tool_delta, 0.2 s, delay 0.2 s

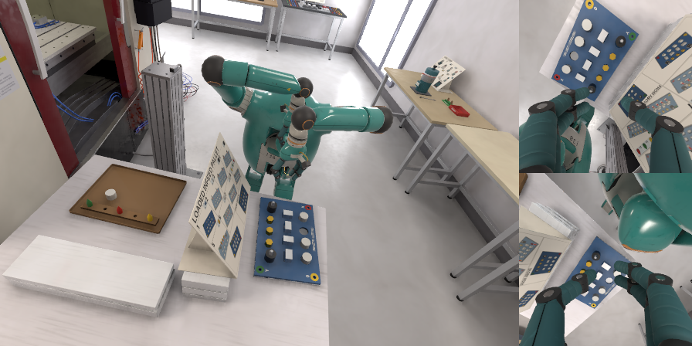R 208 617 882, -1 100 0, 81 1 58, 24, tips 0 -21 145, 12 20 147, -12 20 147. L 188 618 682, 0 100 1, -90 0 -43, 44, tips 0 31 145, 12 -30 147, -12 -30 147. Base. Camera 969, 10 67 74, 99 -15 0

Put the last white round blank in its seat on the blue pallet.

R502500500500500500501t500500500i500500500m500500500 L497500499500500500501t500500500i500500500m500500500 B440451486
